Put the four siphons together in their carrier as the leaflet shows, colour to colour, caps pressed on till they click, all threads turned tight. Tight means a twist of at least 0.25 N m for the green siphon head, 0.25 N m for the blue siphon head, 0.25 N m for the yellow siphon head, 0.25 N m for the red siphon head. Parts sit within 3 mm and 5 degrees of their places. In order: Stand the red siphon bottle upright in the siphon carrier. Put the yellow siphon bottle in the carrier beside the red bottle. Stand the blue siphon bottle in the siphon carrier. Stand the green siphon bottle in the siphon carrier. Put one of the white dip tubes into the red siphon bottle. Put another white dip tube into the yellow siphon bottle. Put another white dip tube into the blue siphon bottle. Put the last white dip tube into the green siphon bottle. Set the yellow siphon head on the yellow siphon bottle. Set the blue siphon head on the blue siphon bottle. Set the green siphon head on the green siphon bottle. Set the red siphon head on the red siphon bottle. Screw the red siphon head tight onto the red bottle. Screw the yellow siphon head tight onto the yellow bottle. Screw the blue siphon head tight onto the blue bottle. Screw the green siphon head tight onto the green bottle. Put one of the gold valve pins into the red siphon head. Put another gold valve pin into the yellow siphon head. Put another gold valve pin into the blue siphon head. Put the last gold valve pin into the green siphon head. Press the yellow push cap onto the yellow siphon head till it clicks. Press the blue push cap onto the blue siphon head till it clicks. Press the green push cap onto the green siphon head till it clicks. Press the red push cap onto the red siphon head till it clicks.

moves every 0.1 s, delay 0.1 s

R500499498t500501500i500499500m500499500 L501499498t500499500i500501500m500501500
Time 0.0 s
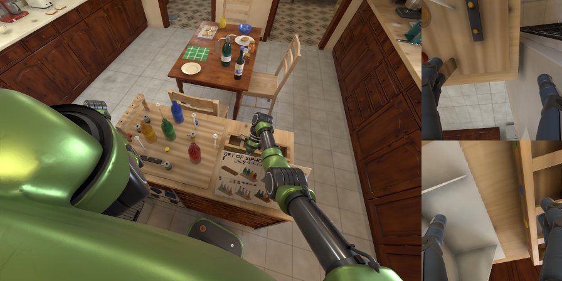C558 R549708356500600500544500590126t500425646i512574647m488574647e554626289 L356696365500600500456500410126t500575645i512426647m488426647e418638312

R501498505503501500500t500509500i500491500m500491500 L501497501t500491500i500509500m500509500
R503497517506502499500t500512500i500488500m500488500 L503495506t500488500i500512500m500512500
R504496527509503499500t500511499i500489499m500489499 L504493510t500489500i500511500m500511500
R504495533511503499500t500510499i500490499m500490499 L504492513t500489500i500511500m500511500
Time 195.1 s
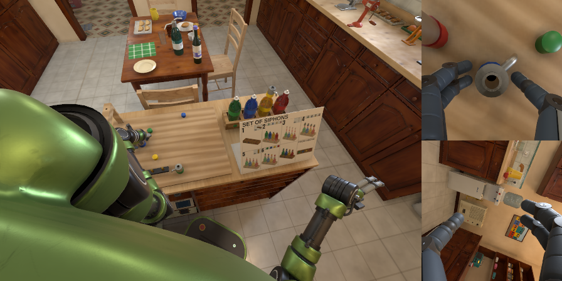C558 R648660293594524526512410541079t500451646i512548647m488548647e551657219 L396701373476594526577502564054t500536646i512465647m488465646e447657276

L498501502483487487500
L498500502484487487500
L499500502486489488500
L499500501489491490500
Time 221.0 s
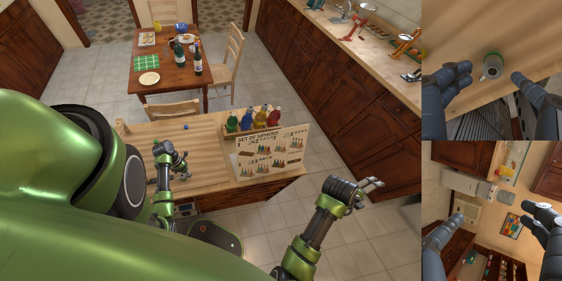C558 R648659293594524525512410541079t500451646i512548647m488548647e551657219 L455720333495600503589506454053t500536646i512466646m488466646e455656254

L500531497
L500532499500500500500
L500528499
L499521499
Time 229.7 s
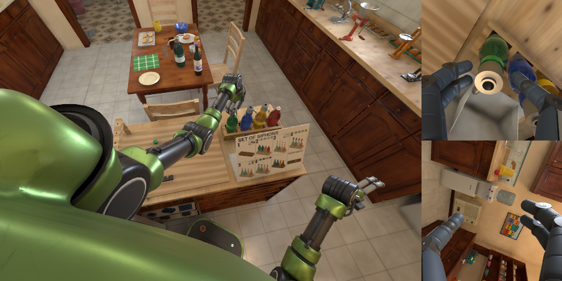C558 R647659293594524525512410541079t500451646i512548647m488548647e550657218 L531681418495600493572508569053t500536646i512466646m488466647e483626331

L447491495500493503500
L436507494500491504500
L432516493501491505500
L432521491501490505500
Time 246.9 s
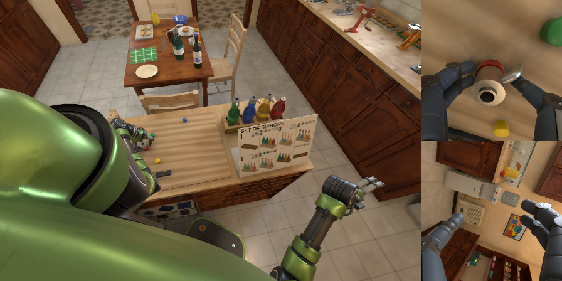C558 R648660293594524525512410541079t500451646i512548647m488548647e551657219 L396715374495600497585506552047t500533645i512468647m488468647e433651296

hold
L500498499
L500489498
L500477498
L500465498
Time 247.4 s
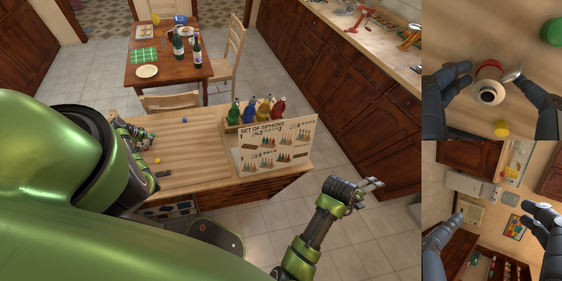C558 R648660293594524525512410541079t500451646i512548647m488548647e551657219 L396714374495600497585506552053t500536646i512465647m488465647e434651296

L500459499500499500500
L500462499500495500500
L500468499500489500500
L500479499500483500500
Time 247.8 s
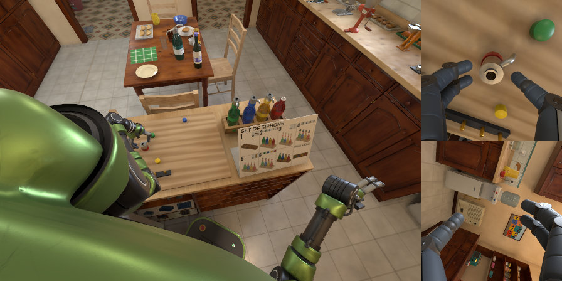C558 R648660293594524525512410541079t500451646i512548647m488548647e551657219 L396703374495600497585506553053t500536646i512465647m488465647e434652295

L500487499500478500500
L500492499500476500500
L500494499500475500500
L500495499500474500500
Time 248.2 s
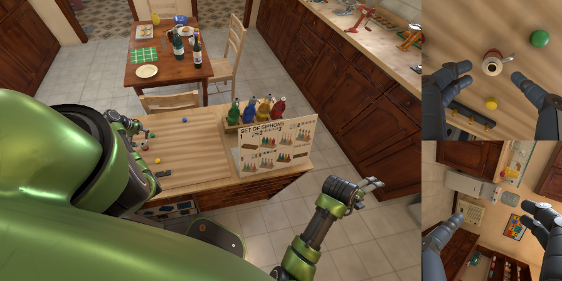C558 R648660293594524525512410541079t500451646i512548647m488548647e551657219 L396697373495600496571506570053t500536646i512465647m488465647e435652294

L500496499500474500500
L500496499501474500500
L500496499501474500500
L500497499501475500500
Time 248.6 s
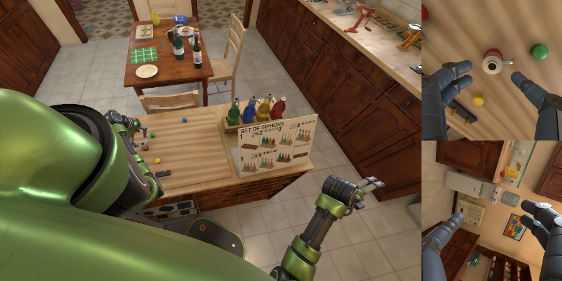C558 R648660293594524525512410541079t500451646i512548647m488548647e551657219 L395696374497600495548506587053t500536646i512465647m488465647e437653291

L500497499500475500500
L500497499500474500500
L500498499500474500500
L500499499500476500500
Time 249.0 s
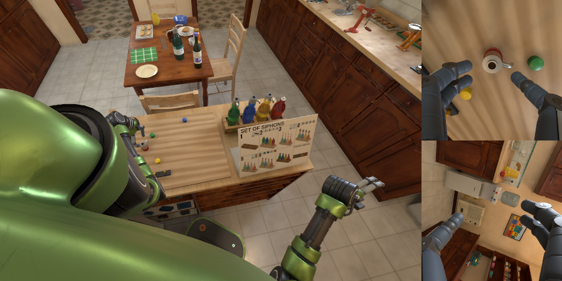C558 R648660293594524525512410541079t500451646i512548647m488548647e551657219 L395695374499600494522506597053t500536646i512465647m488465647e439654289

L500501499500478500500
L500506499500483500500
L500511499500488500500
L500511499
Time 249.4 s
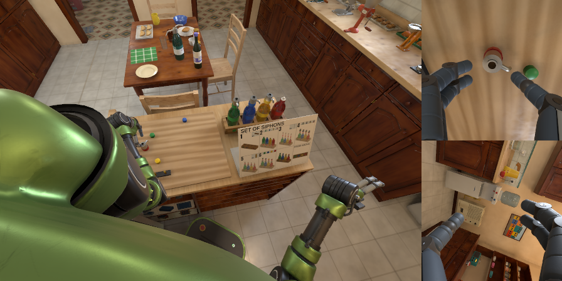C558 R648660293594524525512410541079t500451646i512548647m488548647e551657219 L395696374501600494497506600053t500536646i512465647m488465647e441655287

hold
hold
hold
hold
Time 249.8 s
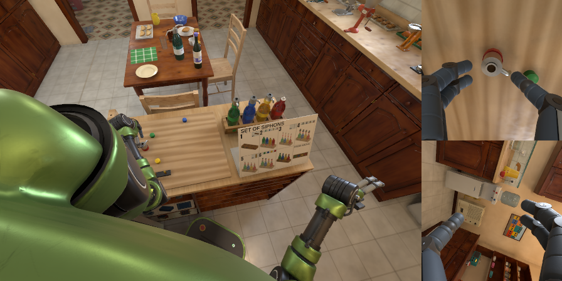C558 R648660293594524525512410541079t500451646i512548647m488548647e551657219 L395699374501600494491506599053t500536646i512465647m488465647e441655287

L500507498501493501500
L500515498501488501500
L500525498500488500500
L500531498
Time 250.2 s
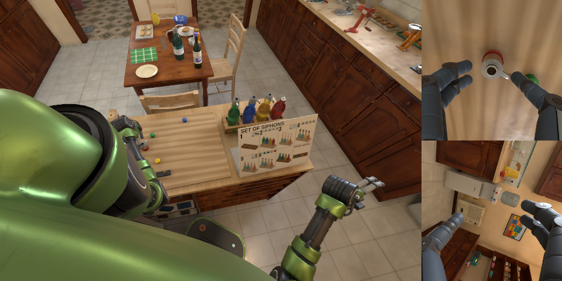C558 R648660293594524525512410541079t500451646i512548647m488548647e551657219 L395702373501600494483506598053t500536646i512465647m488465647e442655286

L500532498
L500530499
L500522499
L500515499
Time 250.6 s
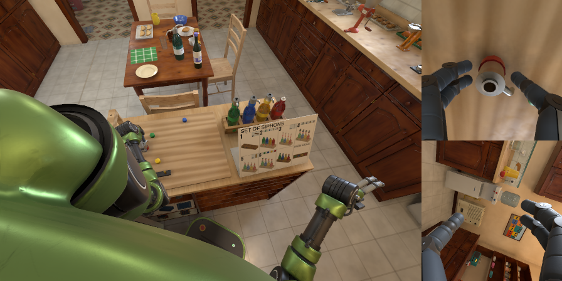C558 R648660293594524525512410541079t500451646i512548647m488548647e551657219 L395712373502600494479506598053t500536646i512465647m488465647e443655285

hold
hold
hold
hold
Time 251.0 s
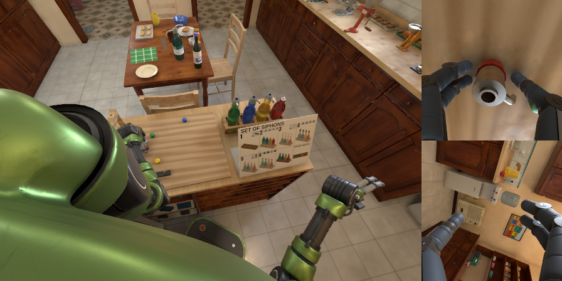C558 R648660293594524525512410541079t500451646i512548647m488548647e551657219 L395715373502600494479506598053t500536646i512465647m488465647e443655285

Lt500496500i500504500m500504500
Lt500495500i500505500m500505500
Lt500495500i500505500m500505500
Lt500495500i500505500m500506500
Lt500494500i500505500m500506500
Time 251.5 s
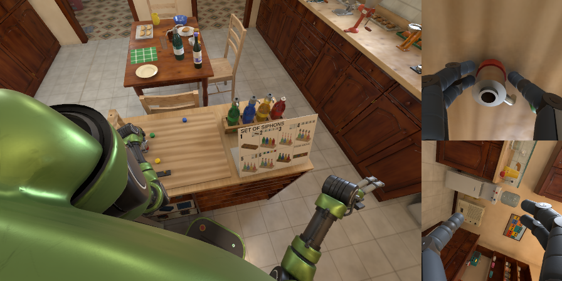C558 R648660293594524525512410541079t500451646i512548647m488548647e551657219 L395715373502600494479506598044t500531646i512470647m488470647e443655285

Lt500494500i500505500m500506500
Lt500499500i500505500m500506500
Li500505500m500501500
Lt500494498i500503499m500504498
Lt500484495i500508498m500510497
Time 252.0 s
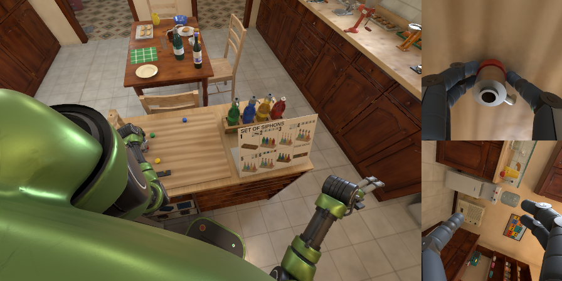C558 R648660293594524525512410541079t500451646i512548647m488548647e551657219 L395715373502600494479506598037t500529646i512475647m488474647e443655285

Lt500477492i500513496m500516495
Lt500477492i500515495m500518495
L500498499m500518494
L500493499i500516494
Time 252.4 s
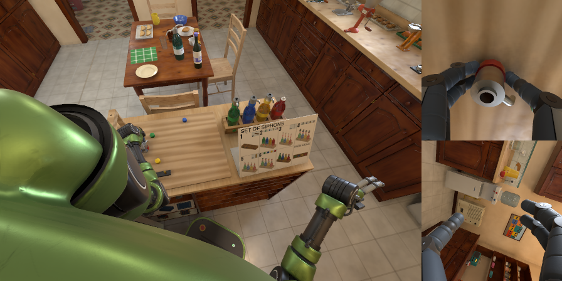C558 R648660293594524525512410541079t500451646i512548647m488548647e551657219 L395715373502600494479506598033t500525645i512475647m488474647e443655285

L500488499i500516495
L500489499
hold
L501496499
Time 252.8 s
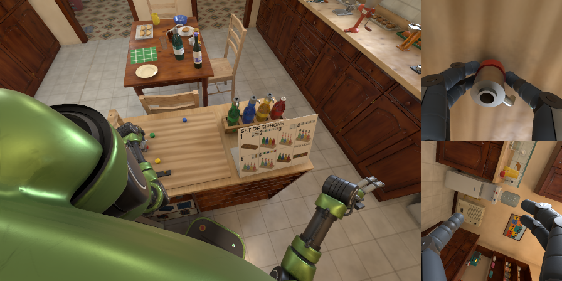C558 R648660293594524525512410541079t500451646i512548647m488548647e551657219 L395713373502600494479506598033t500525645i512476646m488475647e443655285

hold
hold
hold
R500498499 L500497498
R500492499e500492500 L500490498e501492499
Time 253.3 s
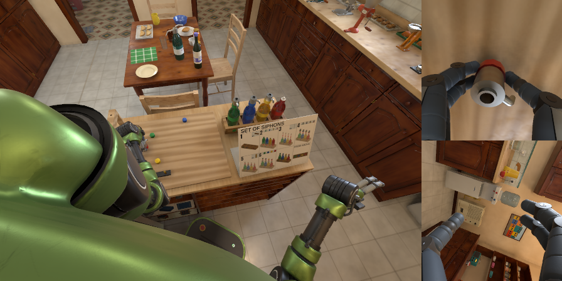C558 R648660293594524525512410541079t500451646i512548647m488548647e551657219 L396712373502600494479506598033t500525645i512476646m488475647e443655285

R500482499e500483500 L500482499e501483499
R500473498e501475501 L500472499e500475500
R500467498e501472502 L500466499e500472500
R500467498e501472502 L500466499e500472500
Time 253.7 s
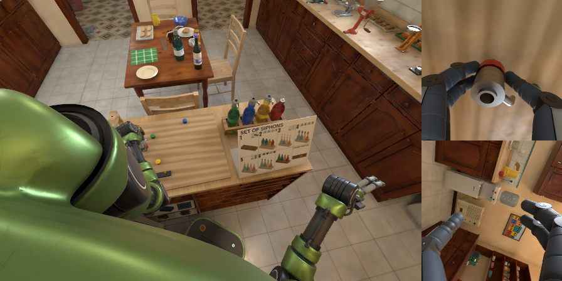C558 R648659293594524526512410541079t500451646i512548647m488548647e551657219 L395712373502600494479506598033t500525645i512476646m488475647e443655285

R501470498e501472501 L500469499e500472500
R501472499e500472501 L500471499e500472500
R500473499e500472500 L500473499e501472500
R500479499e499472498 L500478499e501473499
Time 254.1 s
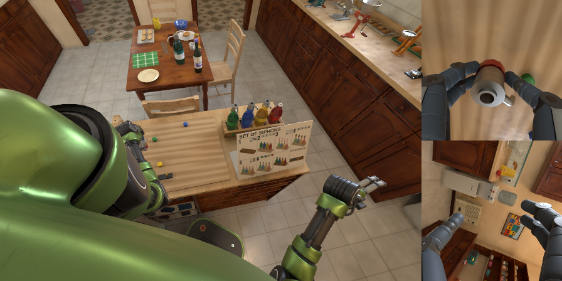C558 R648658293594524525512410541079t500451646i512548647m488548647e551657219 L395710373502600494479506598033t500525645i512476646m488475647e443655285

R500487498 L500486499
hold
hold
hold
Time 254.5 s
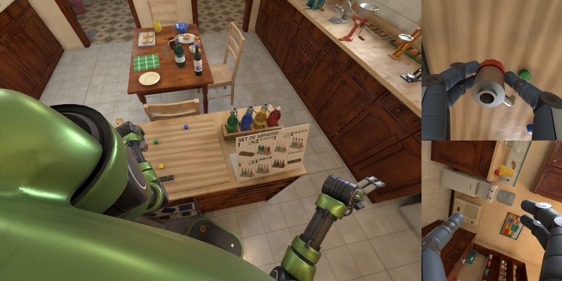C558 R648660293594524525512410541079t500451646i512548647m488548647e551657219 L395712373502600494479506598033t500525645i512476646m488475647e443655285

hold
B502497500
B507491500
B515482500
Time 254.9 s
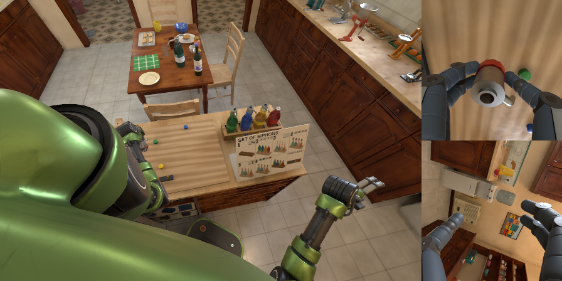C558 R648659293594524525512410541079t500451646i512548647m488548647e552657219 L396712373502600494479506598033t500525645i512476646m488475647e443655285

L504497499500500501500 B522472500
B528464500
L506498500 B533458500
B537453500
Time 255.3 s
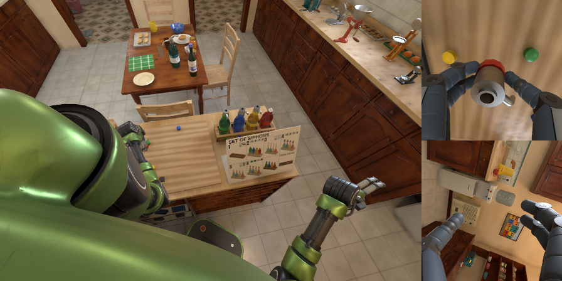C558 R649659293594524525512409541079t500451646i512548647m488548647e550657219 L397712373501600494479506598033t500525645i512476646m488475647e442656284

B540451501
B540450501
B539451500
B536454500
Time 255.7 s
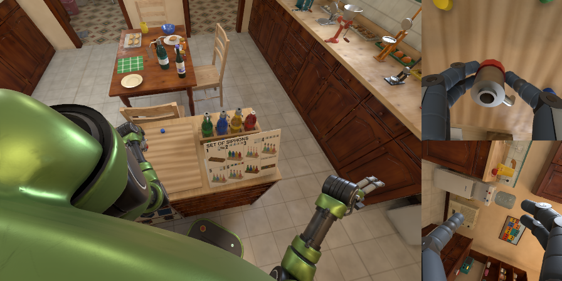C558 R648660293594524526512410541079t500451646i512548647m488548647e547657218 L395712373501600494479506598033t500525645i512476646m488475647e439655284

B533458500
B529464500
B523471500
B516480500
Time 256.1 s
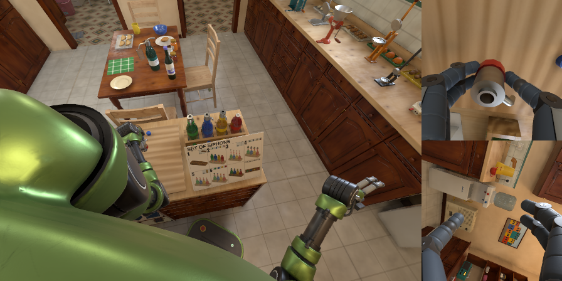C558 R647660293594525526513410541079t500451646i512548647m488548647e547657218 L394711373501600494479506598033t500525645i512476646m488475647e439655284

B509489500
hold
Lt500480493i500516495m500519494
hold
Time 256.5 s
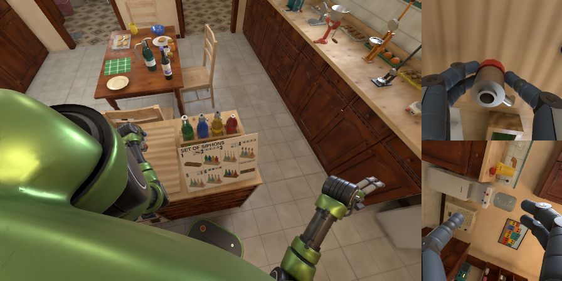C558 R647660293594524526512410541079t500451646i512548647m488548647e550657218 L394712373501600494479506598033t500525645i512476646m488475647e442655285

hold
hold
hold
hold
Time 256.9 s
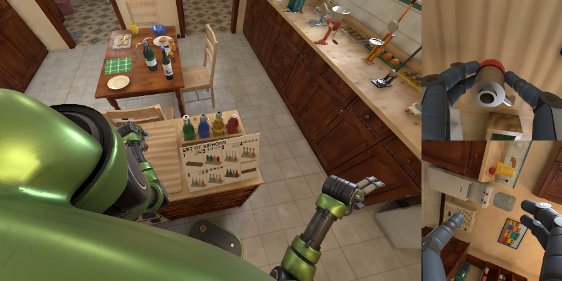C558 R648659293594524525512410541079t500451646i512548647m488548647e551657219 L396712373501600494479506598033t500525645i512476646m488475647e443655285

hold
hold
hold
hold
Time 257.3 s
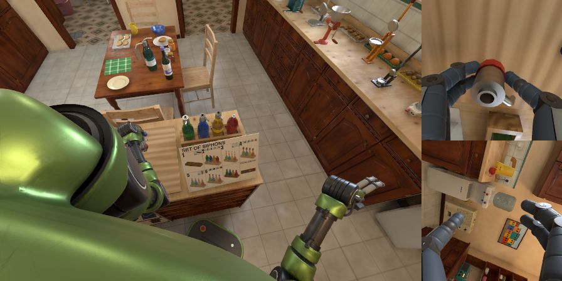C558 R648659293594524526512410541079t500451646i512548647m488548647e551657219 L395712373501600494479506598033t500525645i512476646m488475647e443655285

hold
hold
L501486499
L503473499500501500500
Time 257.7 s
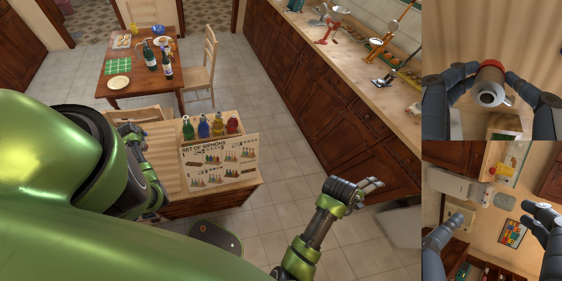C558 R648659293594524525512410541079t500451646i512548647m488548647e551657219 L395712373501600494479506598033t500525645i512476646m488475647e443655285

L515460502500507500500
L531455506500514500500
L545455510500520500500
L553458512500523500500
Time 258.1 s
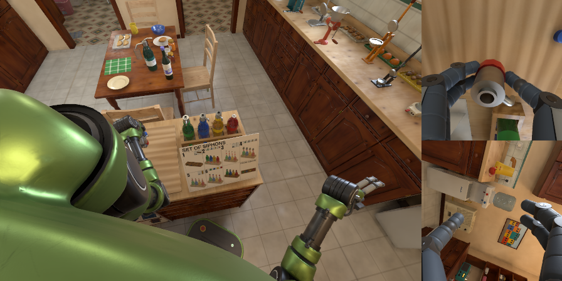C558 R648659293594524525512410541079t500451646i512548647m488548647e551657219 L401700375500600494488506599033t500525645i512476646m488475647e444656285

L557460513500525500500
L558462514500525499500
L558463514500526499500
L557464513500526499500
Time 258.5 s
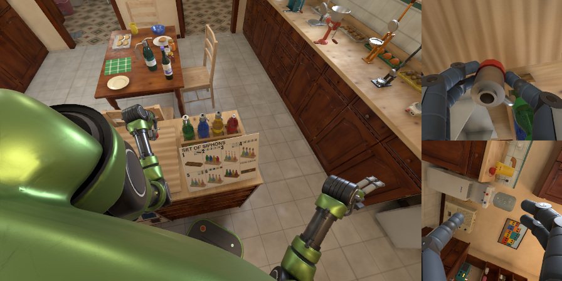C558 R648660293594524525512410541079t500451646i512548647m488548647e551657219 L419688379498600494515506599033t500525645i512476646m488475647e445655287

L557464513500526499500
L558465513500526499500
L558465514500525500500
L558467514500525500500
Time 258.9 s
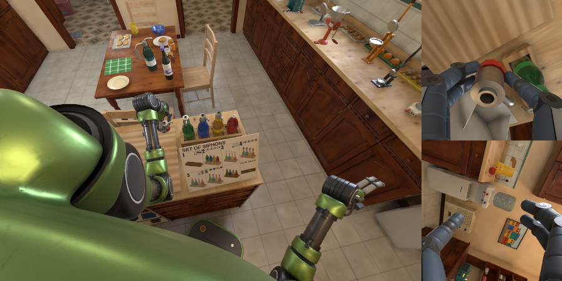C558 R648659293594524525512410541079t500451646i512548647m488548647e551657219 L438676384497600495543506590033t500525645i512476646m488475647e447654293

L558470514500525500500
L558475513500526499500
L558480513500526499500
L557484513500526499500
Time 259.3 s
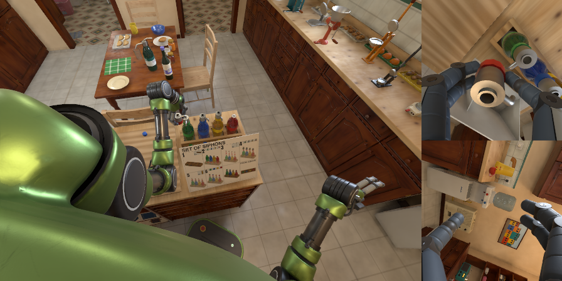C558 R648659293594524525512410541079t500451646i512548647m488548647e551657219 L456667389495600496566506574033t500525645i512476646m488475647e450652301

L557489513500525499500
L557492513500525499500
L558494513500526499500
L558495513500526500500
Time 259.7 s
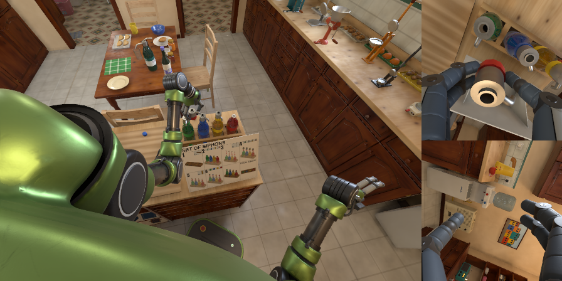C558 R648659293594524525512410541079t500451646i512548647m488548647e551657219 L474664394494600497585506553033t500525645i512476646m488475647e455648309

L558496513500526500500
L557497513500525500500
L557498513500525499500
L557498513500525499500
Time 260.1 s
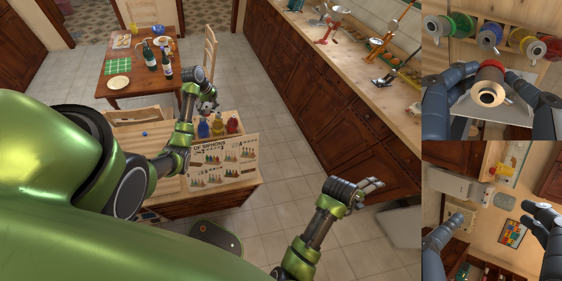C558 R648659293594524525512410541079t500451646i512548647m488548647e551657218 L493663399493600498596507526033t500525645i512476646m488475647e462643317

L557500513500526499500
L557503513500526499500
L557508513500526499500
L557513513501525499500
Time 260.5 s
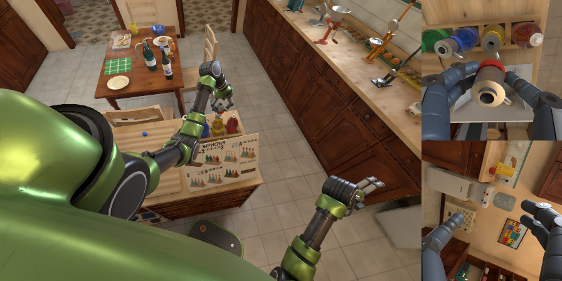C558 R648659293594524525512410541079t500451646i512548647m488548647e550657218 L512664404493600499600507497033t500525645i512476646m488475647e470636325

L552520512501523499500
L545526510501520499500
L530529506500513499500
L515529502500507500500
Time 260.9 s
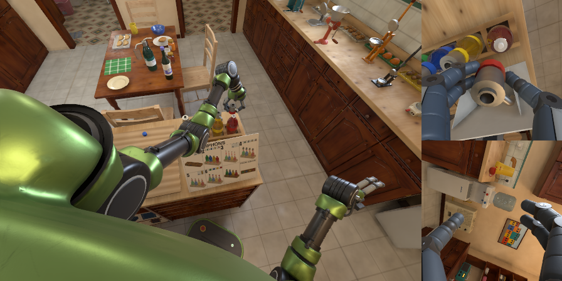C558 R647660293594524525512410541079t500451646i512548647m488548647e550657218 L528671408494600501596506473033t500525645i512476646m488475647e479627332

L505521500
Lt500480494i500517494
hold
L499500499501500499500
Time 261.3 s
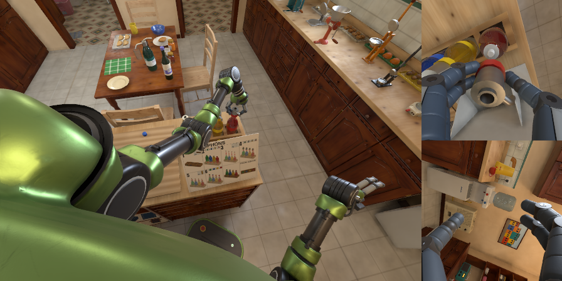C558 R647659293594524525512410541079t500451646i512548647m488548647e550657218 L531678408494600501595507469033t500525645i512476646m488475647e482624334

hold
hold
hold
L501499509499500500500
L502499518498500501500
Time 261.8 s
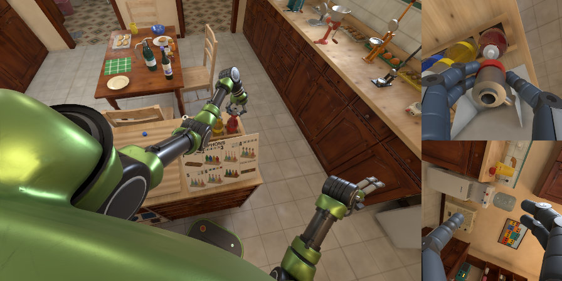C558 R647660293594524525512410541079t500451646i512548647m488548647e550657218 L531678409494600502595506469033t500526645i512476646m488475647e481624334

L502502518
L501507511498500500500
L500513503
L499516500
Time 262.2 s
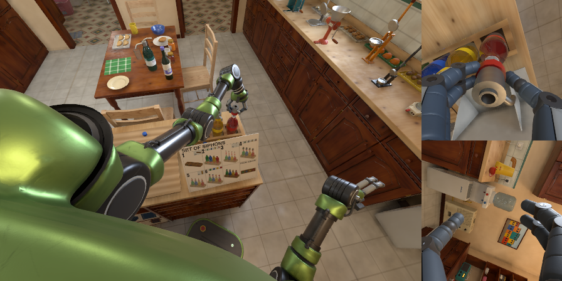C558 R647660293594524526512410541079t500451646i512548647m488548647e550657218 L531680414494600500595506469033t500526645i512476646m488475647e483616340

L498517498
L498516498
L499513498
L499510498
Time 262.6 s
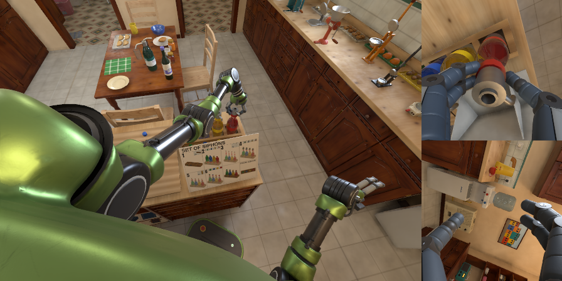C558 R647659293594524526512410541079t500451646i512548647m488548647e550657218 L531685414494600499595505469033t500526645i512476646m488475647e484614341

L499507498
L499504498
hold
hold
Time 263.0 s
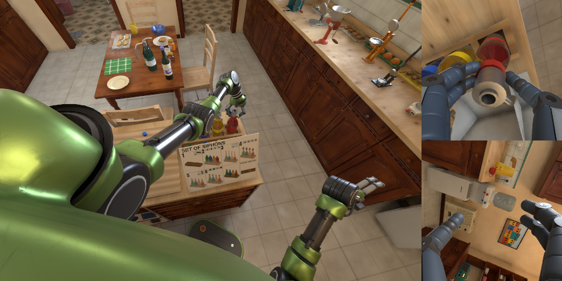C558 R647660293594524525512410541079t500451646i512548647m488548647e550657218 L531688414494600499595505469033t500525645i512476646m488475647e484612342

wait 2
Lt500484495i500512496m500514495
Lt500495499i500504499m500505499
Lt500501500i500499500m500499500
Lt500502500i500498500m500498500
Lt500503500i500497500m500497500
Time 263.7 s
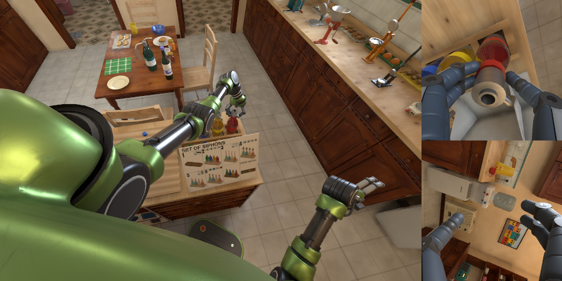C558 R648659293594524526512410541079t500451646i512548647m488548647e550657218 L531688414494600499595505469036t500527645i512475646m488473647e484612343

Lt500504500i500496500m500497500
Lt500512500i500488500m500489500
L499499498t500519500i500481501m500482500
L499499498t500517500i500483501m500483500
